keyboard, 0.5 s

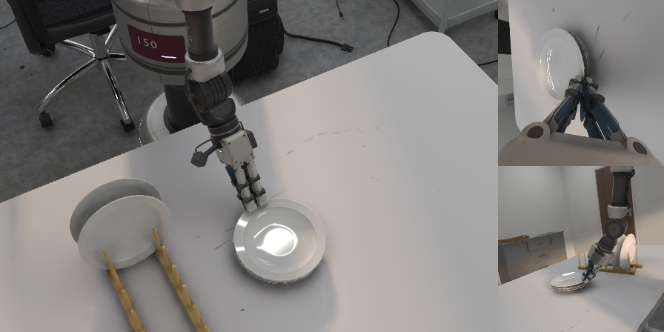R -12 1173 754, 33 80 -50, -43 60 67, 5. Camera 1227, -2 81 58, 100 2 0

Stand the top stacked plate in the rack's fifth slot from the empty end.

> a17 r6 w25 k17 l11 x5
